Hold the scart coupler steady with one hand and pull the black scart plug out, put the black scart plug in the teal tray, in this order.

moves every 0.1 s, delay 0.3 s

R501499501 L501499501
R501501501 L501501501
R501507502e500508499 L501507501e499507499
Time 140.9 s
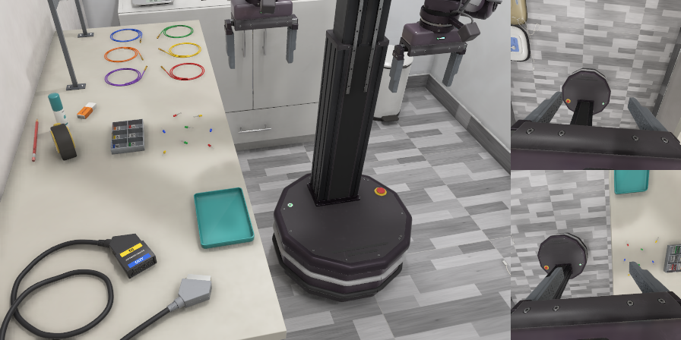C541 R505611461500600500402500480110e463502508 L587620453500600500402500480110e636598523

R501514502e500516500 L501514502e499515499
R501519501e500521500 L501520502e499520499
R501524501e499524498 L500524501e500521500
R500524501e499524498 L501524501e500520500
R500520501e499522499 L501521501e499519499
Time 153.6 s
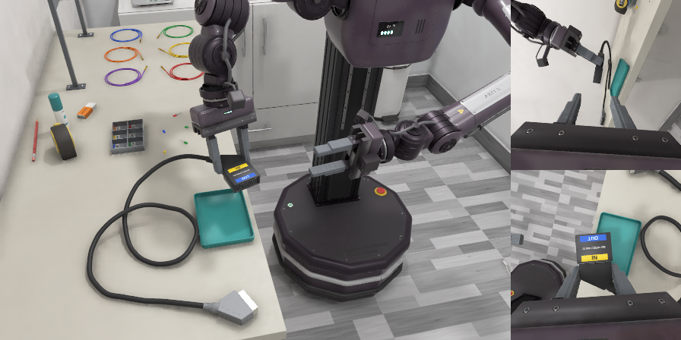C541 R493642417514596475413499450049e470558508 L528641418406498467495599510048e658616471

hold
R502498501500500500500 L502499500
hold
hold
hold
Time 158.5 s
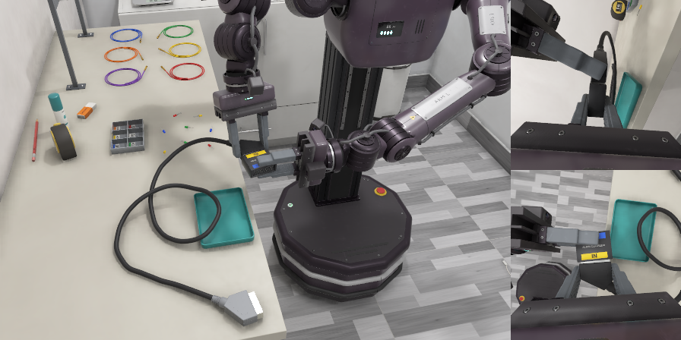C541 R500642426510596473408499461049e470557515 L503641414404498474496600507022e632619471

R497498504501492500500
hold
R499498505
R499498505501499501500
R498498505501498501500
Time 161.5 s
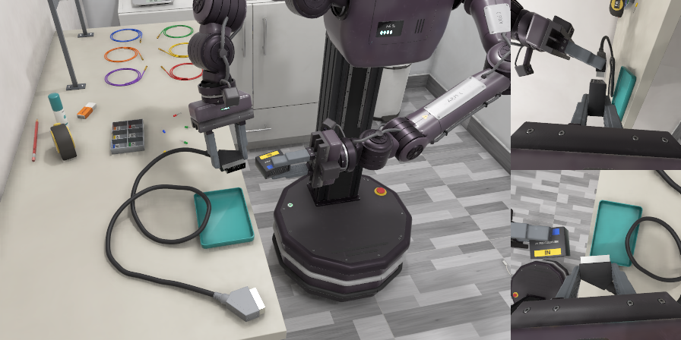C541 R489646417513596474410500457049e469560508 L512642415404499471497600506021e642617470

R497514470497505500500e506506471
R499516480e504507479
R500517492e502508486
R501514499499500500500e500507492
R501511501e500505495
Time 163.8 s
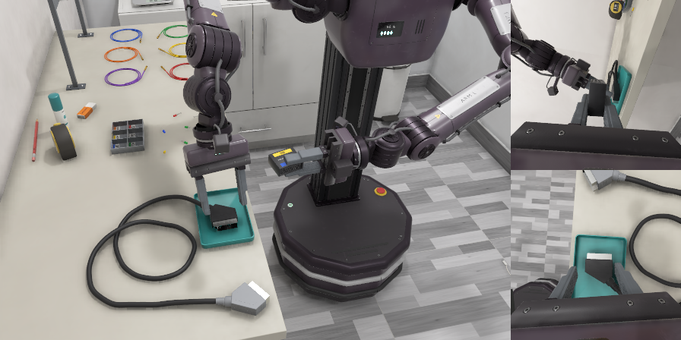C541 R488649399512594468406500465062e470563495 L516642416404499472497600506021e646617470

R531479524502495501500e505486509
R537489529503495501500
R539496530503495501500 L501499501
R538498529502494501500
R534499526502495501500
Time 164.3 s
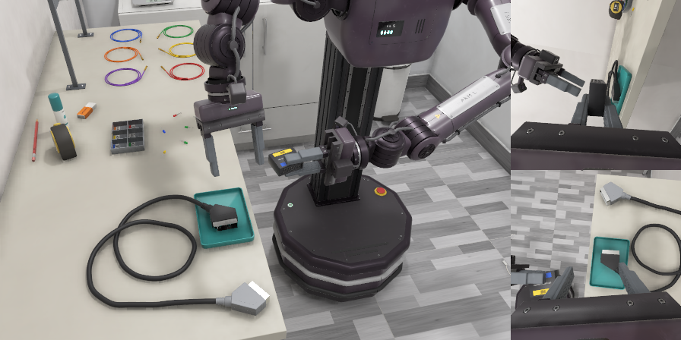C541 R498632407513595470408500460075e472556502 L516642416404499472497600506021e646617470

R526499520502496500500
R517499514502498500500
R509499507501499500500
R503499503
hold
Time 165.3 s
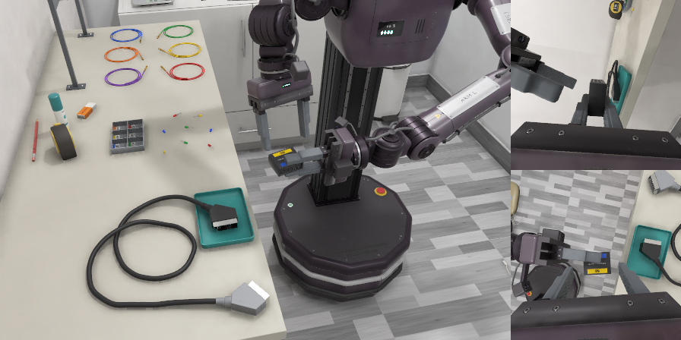C541 R516632421513596476412500452075e472556504 L516642416404499472497600506021e646617470

R499516504
R500511503499501500500
R500505503
hold
hold
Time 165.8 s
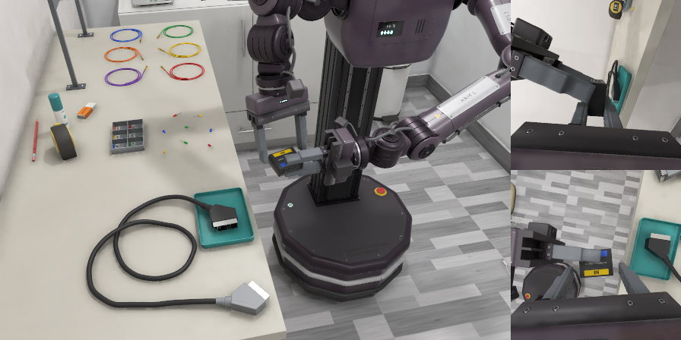C541 R516642422513596475411500455075e469560503 L516642416404499472497600506021e646617470

R501499501500500500460
R501499501500500500460
R500499501500500500460
R500499501500500500460
R501499502500500500460
R501498501500500501490
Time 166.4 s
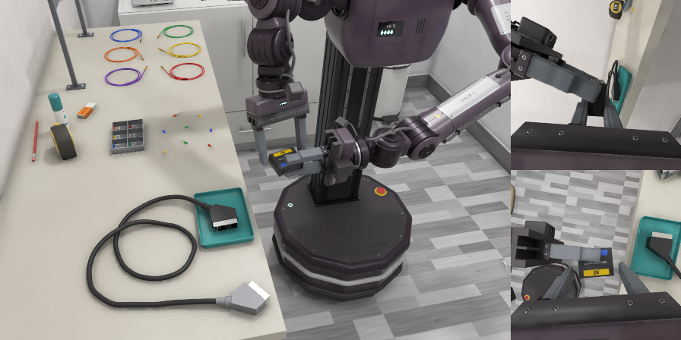C541 R516642422513596475411500455061e469560503 L516642416404499472497600506021e646617470

R501499501500500500490
R501499501500500500490
hold
hold
R501499502
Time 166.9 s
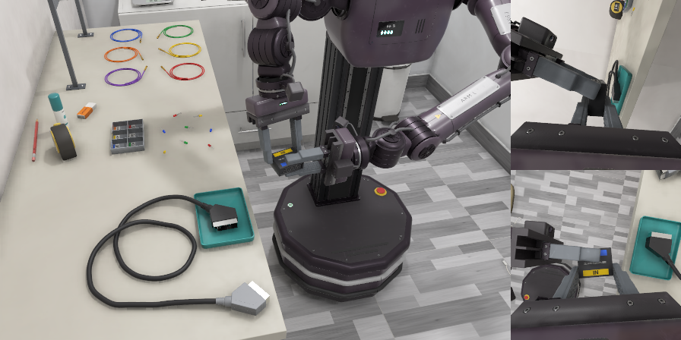C541 R516642422513596475411500455054e469560503 L516642416404499472497600506021e646617470

hold
hold
L500499501500500500527
hold
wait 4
R499499500 L503499502
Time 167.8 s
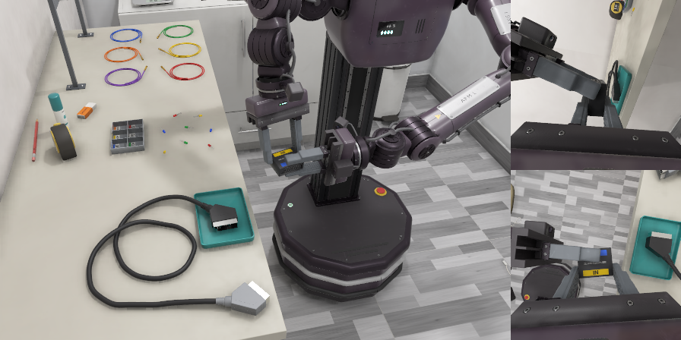C541 R516642422513596475411500455054e469560503 L516642416404499472497600507030e646617470

R491499496e502497499 L508499503
R482499490499499500500 L514499505
R472499483499497500500 L520499507
R463500477499496499500 L524499508
R457501474499496499500 L521499507
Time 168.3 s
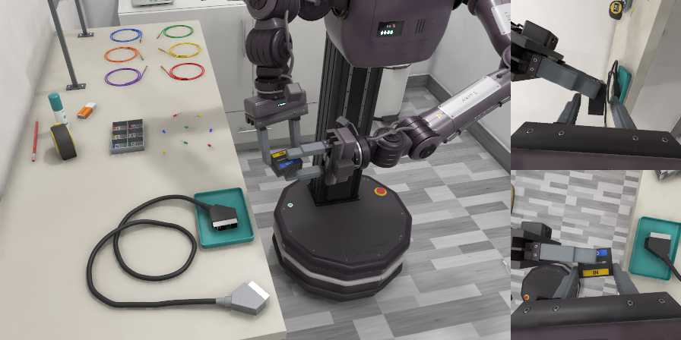C541 R513642421513596475411500454054e470560503 L518642417404499471497600506048e649616470

R455500473498496500500 L514499505e511497501
R456500474498496500500 L507499503e504497500
R456500474498496500500 L503499502e498499499
R457500473498496500500
R457499473498496500500
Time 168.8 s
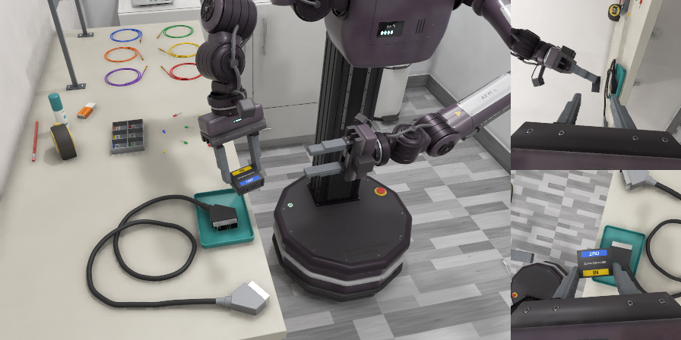C541 R491643406516595475415501447054e471560498 L528642420404499471497600507048e658615470

R457499473498496500500
R457500473498496500500
R459504475498497499500
R463508478498497499500
R475516486
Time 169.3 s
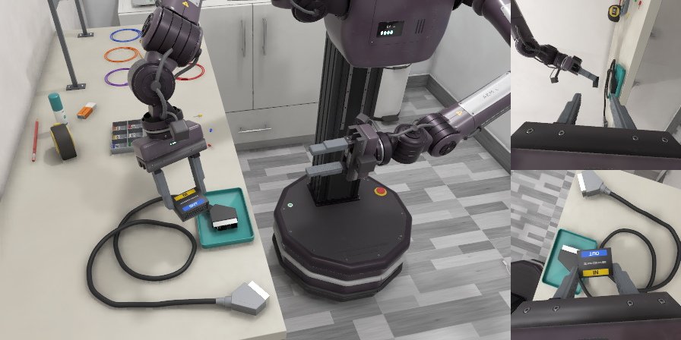C541 R466643390520595474420500440054e478562481 L528642420404499471497600507048e658614470

R488522494
R496522499499500501500
R500520501
R502518502
R501516502
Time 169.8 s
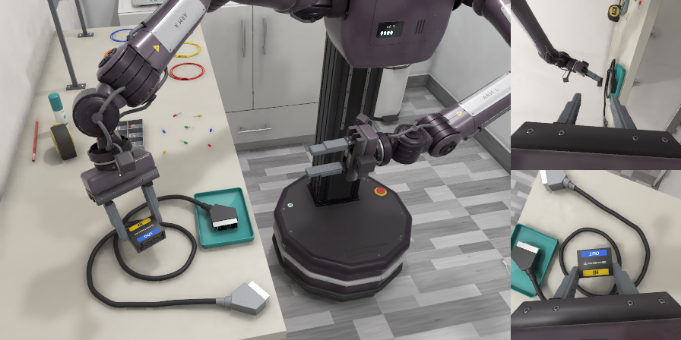C541 R451652381522594474422500437054e482574470 L528642420404499472497600507048e659614470

R501508502
hold
R502499502
hold
hold
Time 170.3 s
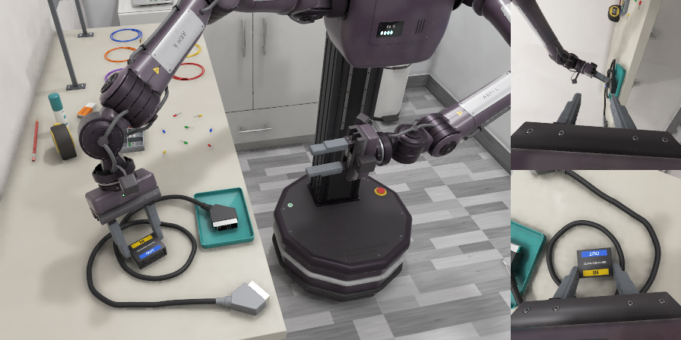C541 R451660381522594473422500437054e481577469 L528642420404499472497600507048e659614470

R501499502
R501499502500500500516
hold
hold
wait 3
R501494502
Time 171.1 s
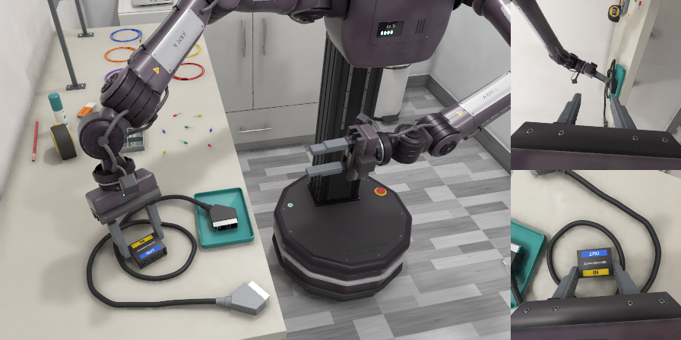C541 R451660381522594473422500437070e481577469 L528642420404499472497600507048e659614470

R501486502
R503475503
R505465505
R508461508500500500518
R512462512
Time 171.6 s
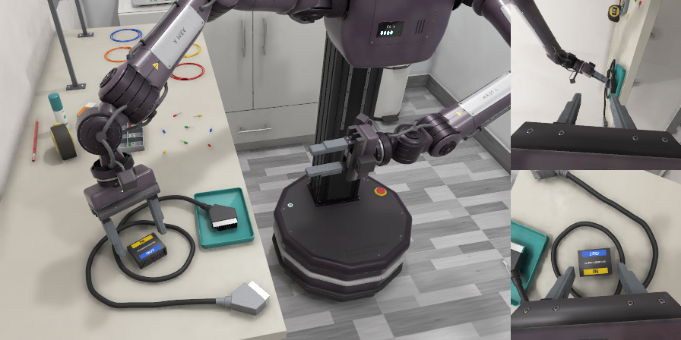C541 R451655381522594473422500437070e481574470 L528642420404499472497600507048e659614470

R512469512
R509479510
R506489507
R503495503
hold
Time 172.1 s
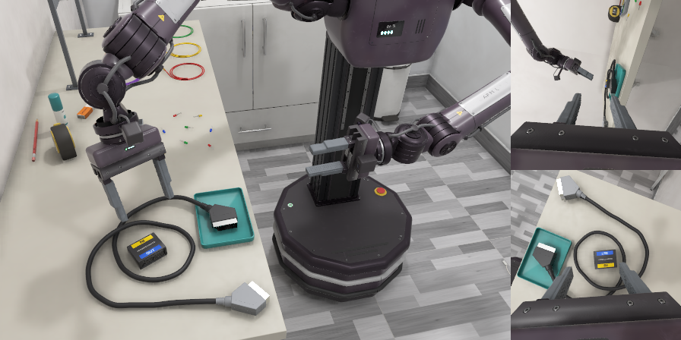C541 R456638386521594473422500437088e481562477 L528642420404499472497600506048e659614470

hold
hold
hold
hold
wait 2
R502499502
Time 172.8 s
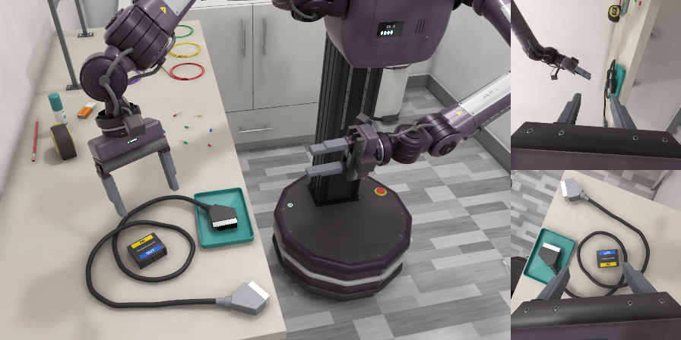C541 R457637386522594473422500437088e481562477 L528642420404499472497600507048e658614470

hold
hold
hold
hold
hold
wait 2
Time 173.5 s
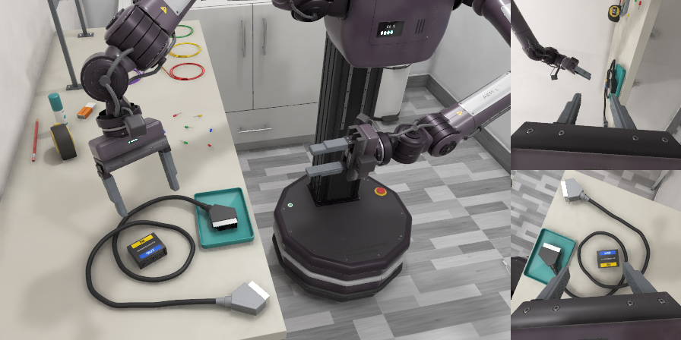C541 R457637386522594473422500437088e481562477 L528642420404499472497600507048e659614470

hold
hold
hold
hold
hold
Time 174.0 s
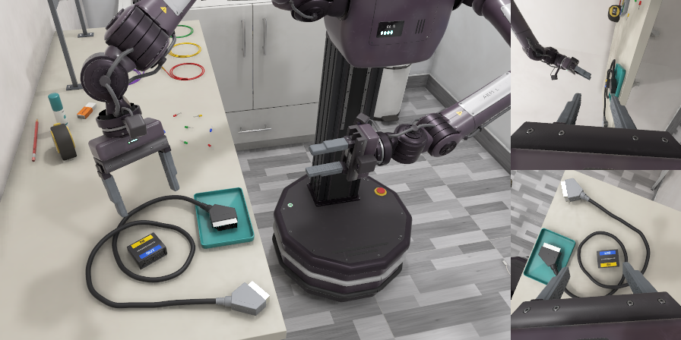C541 R457637386522594473422500437088e481562477 L528642420404499472497600507048e659614470

done
